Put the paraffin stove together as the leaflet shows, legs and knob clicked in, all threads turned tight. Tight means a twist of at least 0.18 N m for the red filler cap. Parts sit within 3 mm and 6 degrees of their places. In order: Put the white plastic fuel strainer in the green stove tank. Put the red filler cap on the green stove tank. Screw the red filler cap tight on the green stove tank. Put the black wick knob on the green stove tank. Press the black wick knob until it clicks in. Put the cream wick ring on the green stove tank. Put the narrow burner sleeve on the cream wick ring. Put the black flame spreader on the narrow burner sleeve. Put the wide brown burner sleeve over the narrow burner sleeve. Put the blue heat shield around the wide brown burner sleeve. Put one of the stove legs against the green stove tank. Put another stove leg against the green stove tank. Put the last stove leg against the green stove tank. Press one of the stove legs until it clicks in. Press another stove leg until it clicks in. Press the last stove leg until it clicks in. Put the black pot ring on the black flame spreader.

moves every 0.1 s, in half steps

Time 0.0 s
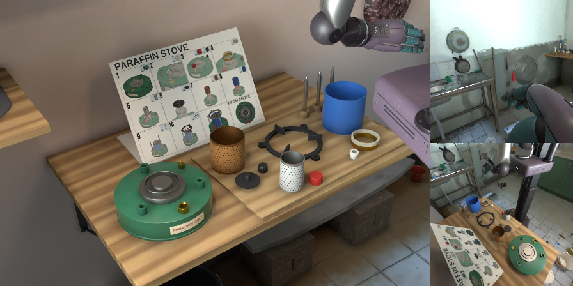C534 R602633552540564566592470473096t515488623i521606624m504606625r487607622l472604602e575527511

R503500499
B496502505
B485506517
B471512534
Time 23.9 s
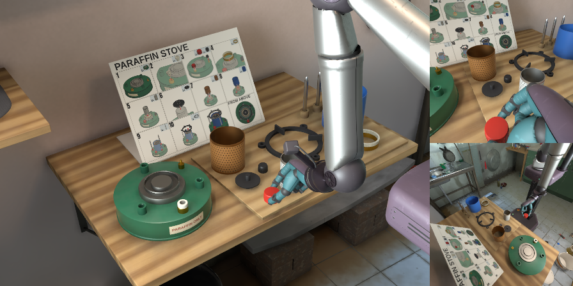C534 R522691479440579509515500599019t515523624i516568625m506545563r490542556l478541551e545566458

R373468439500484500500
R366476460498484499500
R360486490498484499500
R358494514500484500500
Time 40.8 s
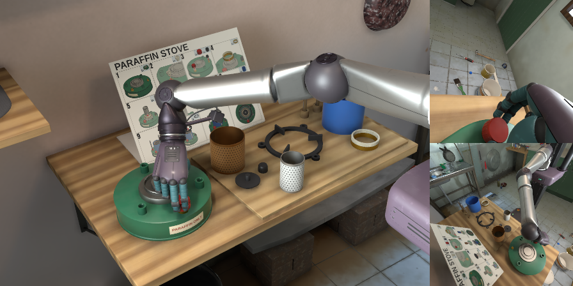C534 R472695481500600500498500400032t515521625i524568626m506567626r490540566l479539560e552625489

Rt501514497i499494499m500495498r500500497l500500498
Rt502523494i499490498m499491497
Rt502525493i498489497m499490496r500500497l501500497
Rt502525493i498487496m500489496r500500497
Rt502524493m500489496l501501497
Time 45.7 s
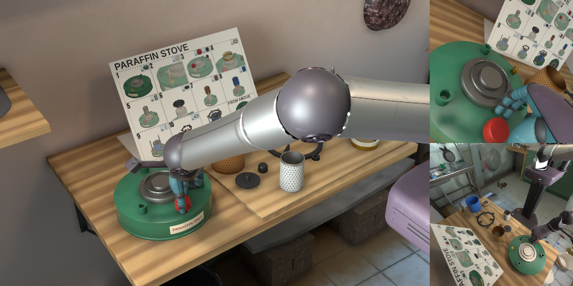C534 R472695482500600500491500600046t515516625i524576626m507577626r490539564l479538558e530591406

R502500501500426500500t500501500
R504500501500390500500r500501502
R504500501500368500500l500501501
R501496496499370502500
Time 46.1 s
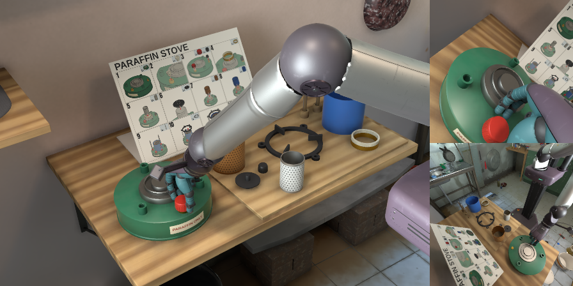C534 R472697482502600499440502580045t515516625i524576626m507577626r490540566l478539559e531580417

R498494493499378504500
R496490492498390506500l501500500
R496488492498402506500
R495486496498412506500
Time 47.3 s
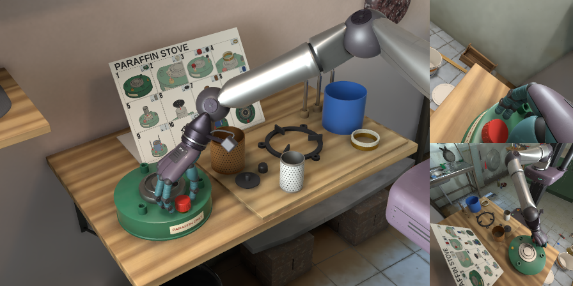C534 R471695481501600501422502438045t515517625i524576626m507577626r490540566l479539559e572608504

R506498500496364501500t500504500i500497500m500497500
R508498496496380501500t500507500i500494500m500494500
R508498496496408501500
R508496496497442501500t500506500i500494500m500494500
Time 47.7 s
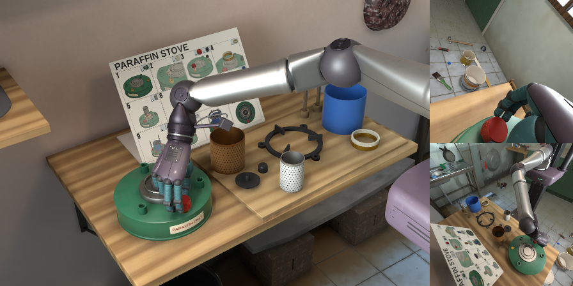C534 R471696481501600500467500405036t515521625i524571626m507572626r490540566l479539559e561620497

Rt500501499i500494500m500494500
Ri500494500m500494500
Rt500504499i500498499m500499499
Rt500514497i499496498m500497498r500500499l500500499
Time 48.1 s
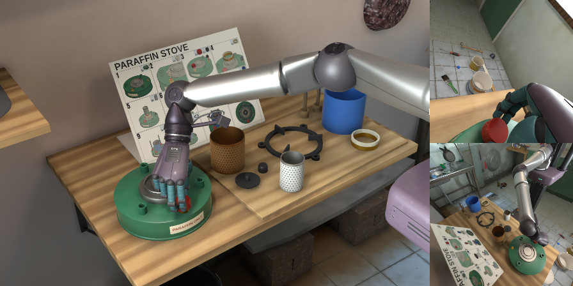C534 R472696481500600500480500402031t516521625i524566625m507567625r490540566l479539559e558621494

Rt501523495i499493498m499493497r500500497l500500497
Rt501527492i498489497m499490496
Rt501526493r500500497l501500497
Rm500490496r500500497
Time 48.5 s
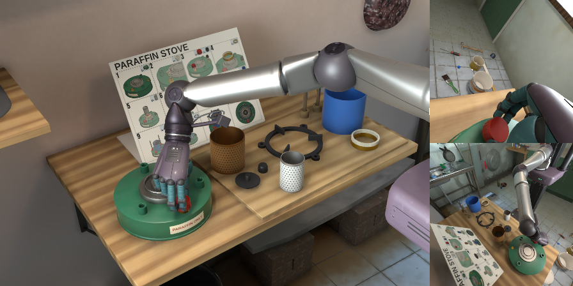C534 R472696481500600500480500402028t516523625i523566625m506567625r490540562l479539556e558621494

Ri499489497l501501498
Rr500500497l500501498
R501496498500518500500
R501496498500542500500t500525493r500501497l500500498e544498532
R501498498500578500500
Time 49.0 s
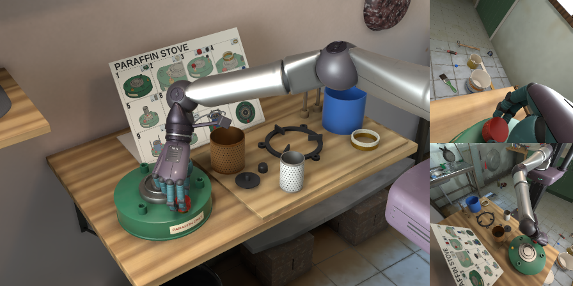C534 R472696481501600500473500404028t515523625i524566625m506567625r490540559l479540553e560621496

R499498497502610501500r500501498l500501498
R501496498499626502500
R499496496499630504500e547376522
R501498496499624504500t502525493r500501499l500501499
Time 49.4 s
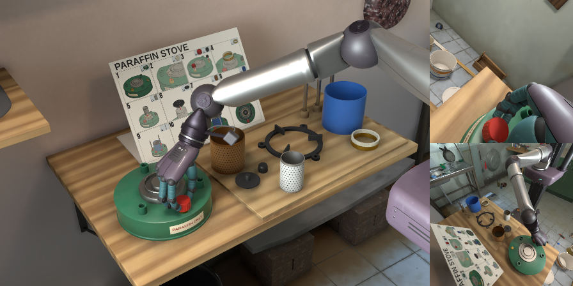C534 R471696481502600501422502437028t515523625i524565625m506567625r490541557l478541551e572611504

R503500499499610504500
R504500499499598502500
R504500499499590502500
R504500501499588502500t506525493r499501499
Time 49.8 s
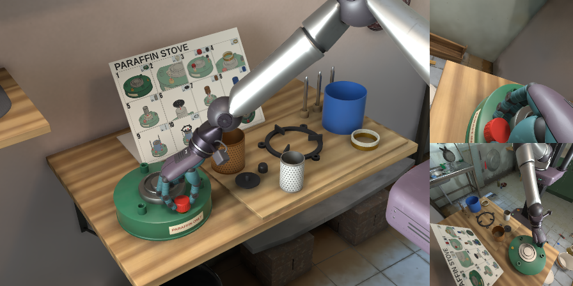C534 R471696481501600500401501483028t511523624i524565625m506567625r490542556l478542551e562584492

R504498501501588503500
R503498503502588501500t510525493
R504496506504590501500
R504498506504596499500
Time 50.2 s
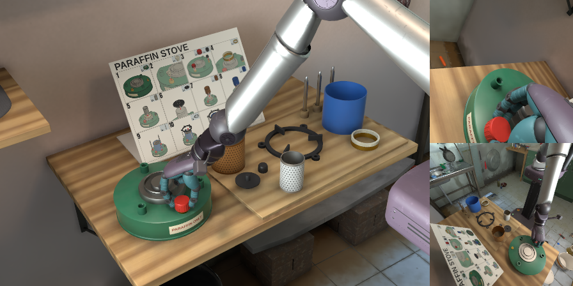C534 R472696481501600498407501536028t513525624i524566625m506568625r490543556l478542551e543570457

R503498503504602499500
R503498503504614499500t505523493i497487496m499488496
R502496501503628499500
R501494498504640501500t500523493m500490497e470644298
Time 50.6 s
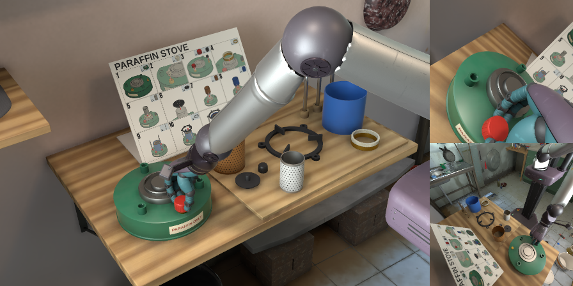C534 R472696482501600498443502582028t520524625i524567625m506566624r490543556l478542551e532579419

R499494496504646501500
R499494496504620499500
R501496496504578499500t498525493i499489497m500492498
hold
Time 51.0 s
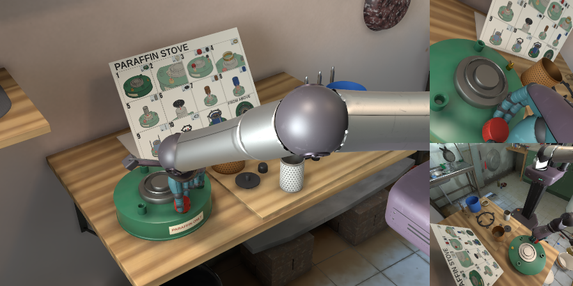C534 R472696482499600499507501600028t516523625i523566625m506566625r490543556l478542551e529597403

R503496497
hold
hold
Rt503524493
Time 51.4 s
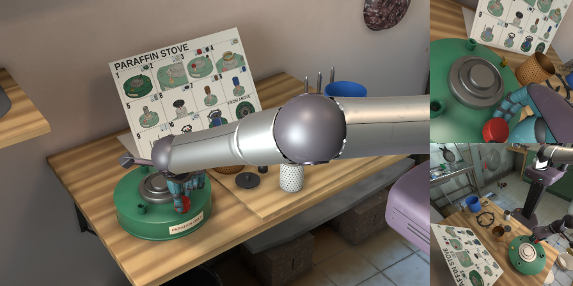C534 R472696482499600500513500599028t515523624i524566625m506567625r490543556l478542551e529599403

Rt501512498i499495499m500495499
Rt500499500i500501500m500501500
Rt500498500i500502500m500502500
Rt500496500i500504500m500504500
Rt500493500i500509500m500510500r500498502l500499502
Rm500508500r500499504l500499503
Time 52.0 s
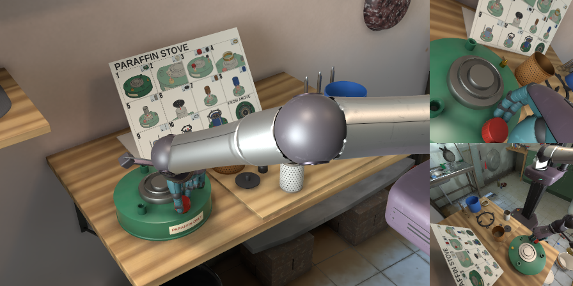C534 R472696482500600500513500599039t515518625i524571625m507573626r490542556l478542551e529599403

Rt500498500r501497505l501498506
Rr500499506l501499503
R502498501500474500500
R502498501500434500500t500501500r500501503l500500502
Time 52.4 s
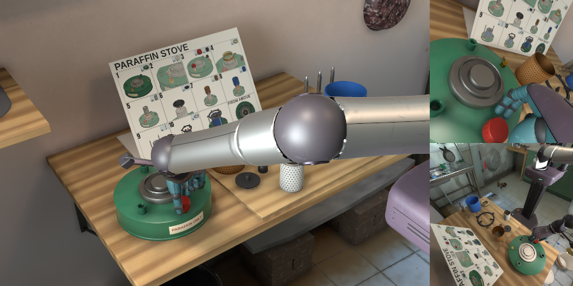C534 R472696482500600500510500599046t515516625i524577625m507577626r490540563l478540556e529599403

R502498501500398500500r500500502
R504498499500378500500r500500502
R505500497500372500500r500500502l500500502
R501498496499374502500
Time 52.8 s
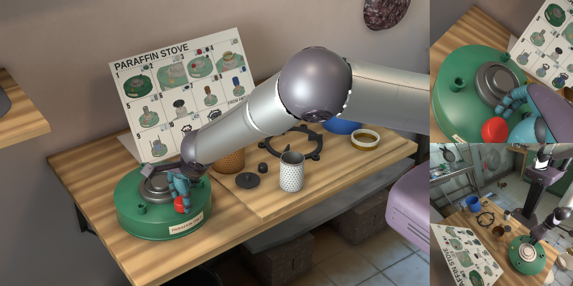C534 R472697482501600499454502589046t515516625i524577625m507577626r490540565l478540558e531583413

R500496494501380503500
R496490494501388504500l501499501
R496488492498396506500
R496488494498404506500
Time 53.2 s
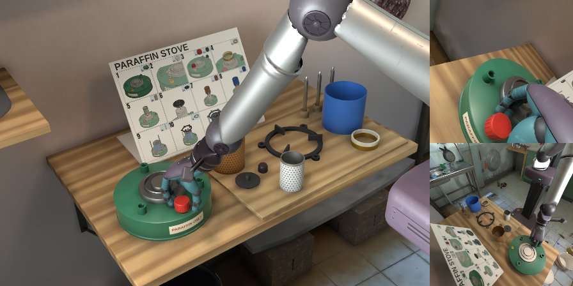C534 R472698481503600500411502545046t515516625i524577625m507577626r490540566l479539560e539571449

R496488499498408506500
R495486503499412504500
R496486507499414504500e641620717
R496484511499410504500e636650682
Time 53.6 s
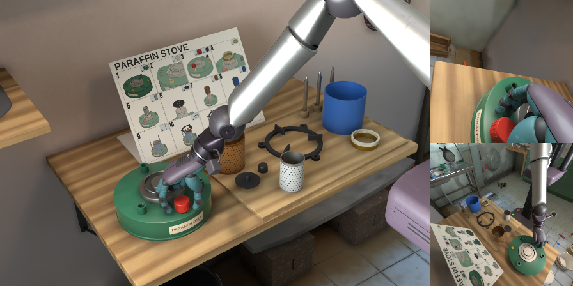C534 R472698479502600500400502496046t515516625i524577625m507577626r490540566l479539560e557579485

R500486513498404506500
R503488511496394505500
R505492510497382503500
R506494508497372501500
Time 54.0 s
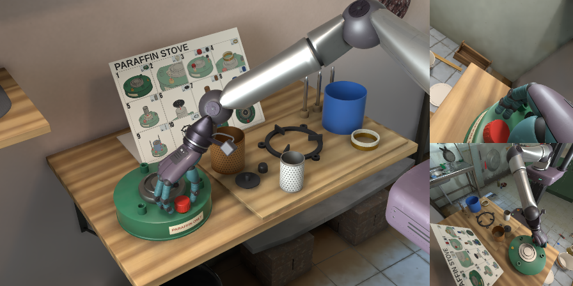C534 R471696481501600501417502444046t515516625i524577625m507577626r490540566l479539560e571605503

R506498502497366501500t500502499i500499500m500498499
R507498498496382501500t500506499i500495500m500494499
R508498496496410501500t500505500m500495500
R508498496497442501500t500504500i500495500m500496500
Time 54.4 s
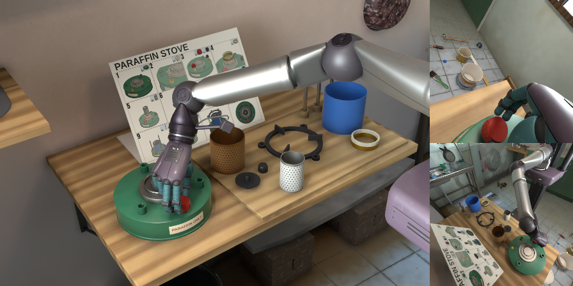C534 R471696481500600500467500405037t515521624i524573625m506573625r490540566l479539560e560618497

Rt500503500i500495500m500496500
Rt500499500i500495500m500495500
Ri500495500m500495500
R503498499i500495500m500495500
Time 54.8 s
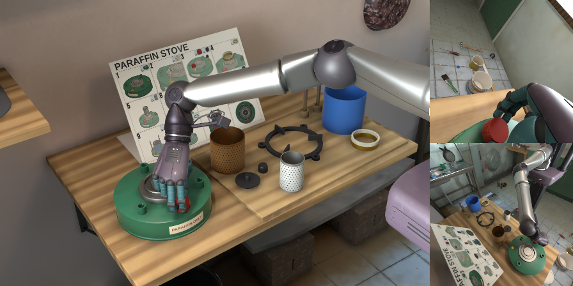C534 R472696481500600500480500402032t515520624i524567625m506568625r490540566l479539560e557620494

Rt500501500i499500500m500499500
Rt501511498i499497499m500497498r500500498l500500499
Rt501520496i499493498m499493497r500500497l500500497
Rt502524494i499489497m499490496r500500497l501500497
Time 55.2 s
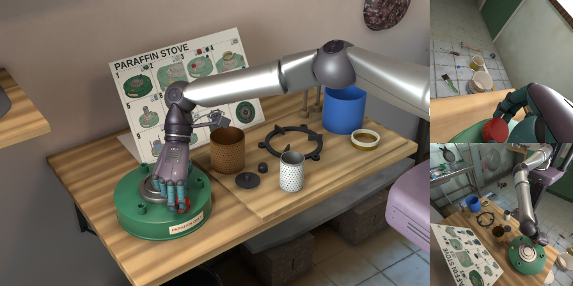C534 R472696481500600500480500402029t515523624i524566625m506567625r490540564l479539558e557620494

Rt501522494r500500497
Rt501522494i498487496m500488496r500500497l501501497
Rr500500497
Rr500500497l500500498
Ri498488497r500500497l500500498
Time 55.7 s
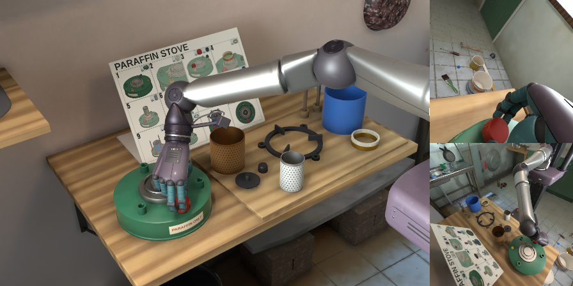C534 R472696481500600500480500402028t515523624i524565625m506566625r490540560l479540554e557620494

hold
hold
R501498498500524500500r500501498l500501499
R501498498500552500500
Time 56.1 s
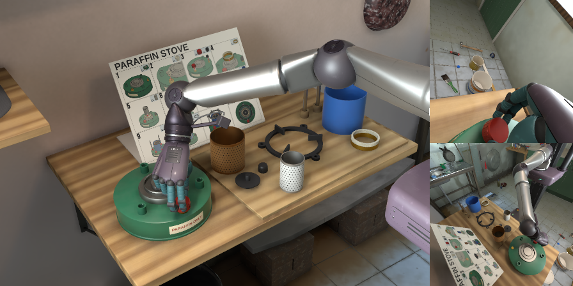C534 R472696481500600500478500402028t515523624i524565626m506566625r490540558l479540552e558619495

R501498498500590500500e579466555
R500498500500618500500t501523493m500490496r499501499l500501499
R502498501499630502500
R503498499499632502500
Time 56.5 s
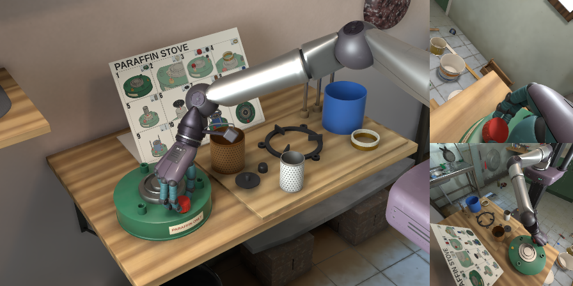C534 R471696481501600501430502428028t515523624i524565626m506566625r490542556l478542551e569611503

R503500499499622504500r500502499
R503500497499608504500
R504500499499596502500
R504500499499590502500t506524494i499490497
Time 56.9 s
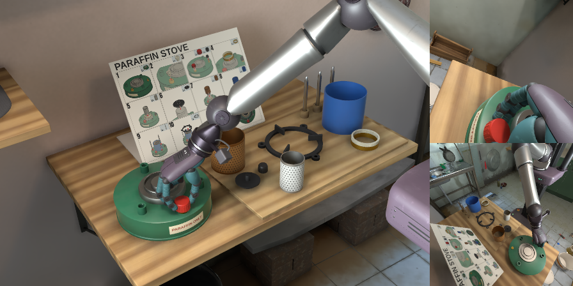C534 R471696481501600500402501482027t511523624i524564625m506567625r490543556l478542551e564586494

R504500501500588500500
R506500502500588500500
R503498503502590501500t509522494m499487496
R503500503502596501500
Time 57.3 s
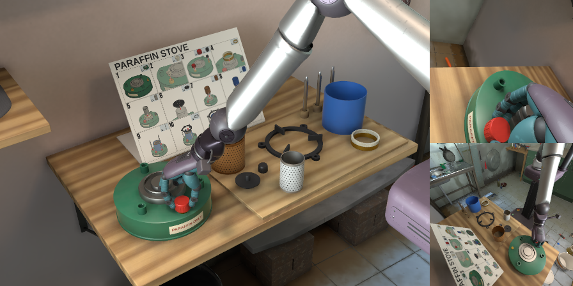C534 R471696481501600499404501530027t512525624i525565626m506568625r490543556l478542551e545570463

R504498501503602499500i497488496
R504498501503608499500
R503498499503622499500e445610240
R501498496504634499500t499521494i497485495m500489496
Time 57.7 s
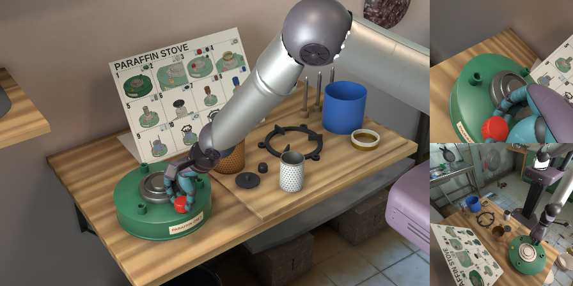C534 R472696482501600498430502571027t519524624i524567625m506566625r490543556l478542551e532577424

R500496494504642499500e476656324
R501496492504636499500t496523493i498487496m500492497
R501496492504598499500
R501496492504556499500
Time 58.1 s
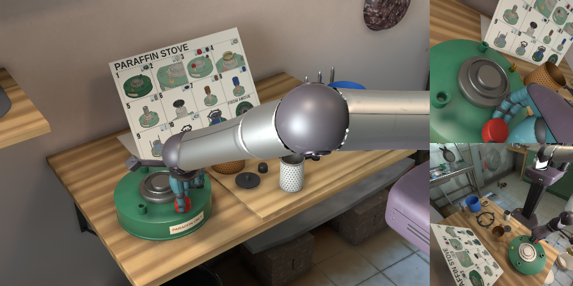C534 R472696482499600499502501600028t515522624i524565625m506565625r490543556l478542551e529597403

hold
R501498492t504524494i498489497m500490496
hold
hold
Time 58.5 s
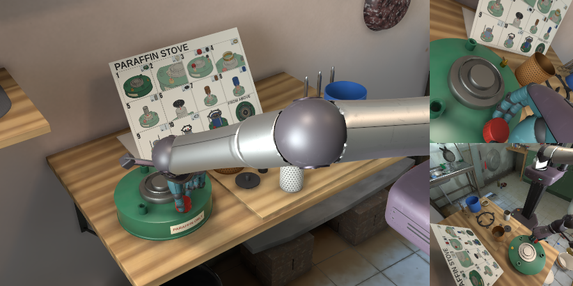C534 R472696482499600501513500599027t513524624i524565625m506567625r490543556l478542551e529601402

Rt503516496i498491497m500492497
Rt501504499i499497499m500497499
Rt500498500i500501500m500501500
Rt500496500i500503500m500503500
Rt500495500i500506500m500505500
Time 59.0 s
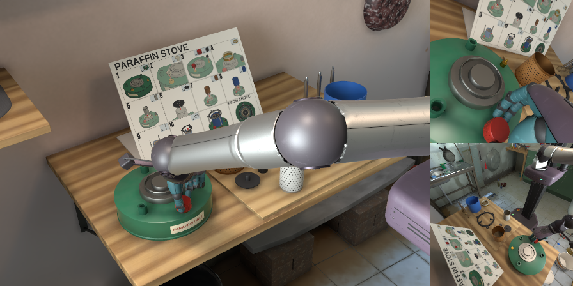C534 R472696482500600501513499599032t513522624i524568626m506570626r490543556l478542551e529601402

Rt501493500i500510499m500509499r500499502l500499501
Rt502496500i499508500m500508499r500498506l501498505
Ri499504500m500504500r500498504l500499504
R504498501500490500500m500499500r500499506l500499503
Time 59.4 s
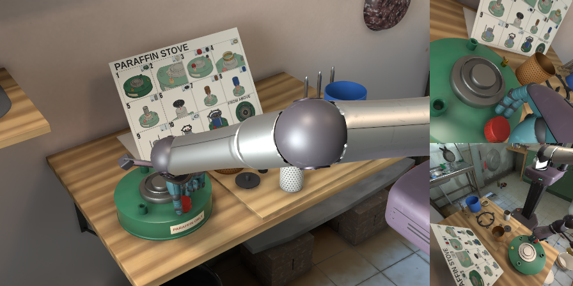C534 R472696481500600500512500599047t515516624i524578625m506579625r490541560l478540555e529601402

R502498501500454500500i500499500r500499505l501498503
R502498501498412499500r500499505l501499503
R504500499498380499500r500500502
R506500500500366500500r500500501l500500501
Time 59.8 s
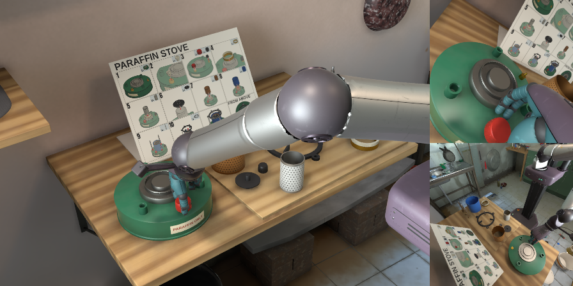C534 R472697482501600499468502595046t515516624i524577625m506577625r490540566l479539558e530591405

R503498497502370501500l500500501
R500494494501376503500l500500501
R496492492501386504500
R496490492498394506500
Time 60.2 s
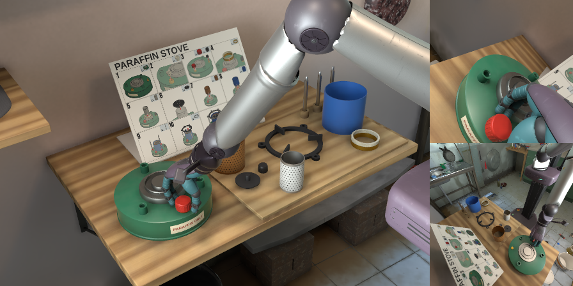C534 R473698481503600500416502555046t515516624i524577625m506577625r490540566l478539559e535573436

R496488494498400506500
R495486496498404506500
R496484501498408506500
R496484507498412506500e642608726
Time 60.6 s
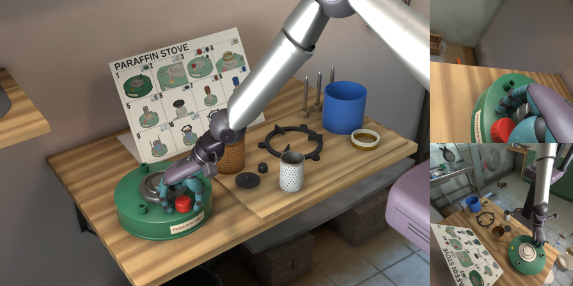C534 R472698479503600500401503511046t515516624i524577625m506577625r490540566l478539559e550574474

R497484509500410506500e636644693
R497484509499396504500e620682653
R499486510499382504500e588694605
R503490511497370503500
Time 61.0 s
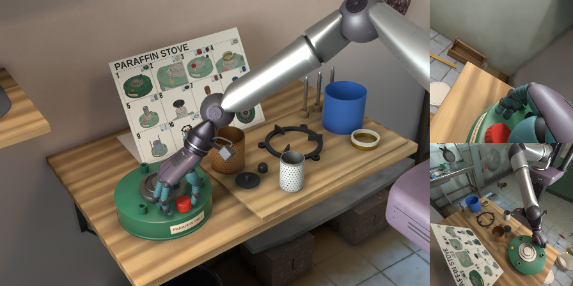C534 R471697479502600501409502458046t516516624i524577625m506577625r490540566l478539559e568597500

R507494511495368503500i500495500m500495500
R509498505495388503500t499501500
R509498499494418500500i500495500m500495500
R509498499496452501500i500495500m500495500
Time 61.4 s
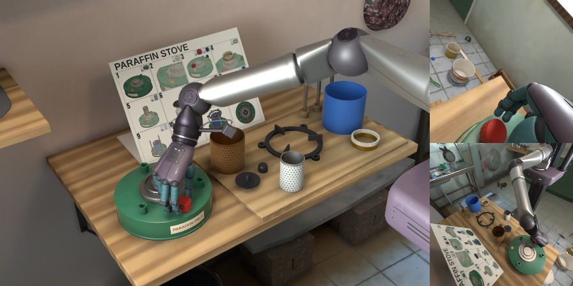C534 R471696481500600500454500411041t515516624i524571625m506571625r490540566l478539559e565616500

R507498498498476499500i500495500m500496500
Ri500495500m500495500
Ri500495500m500496500
Ri500495500m500496500
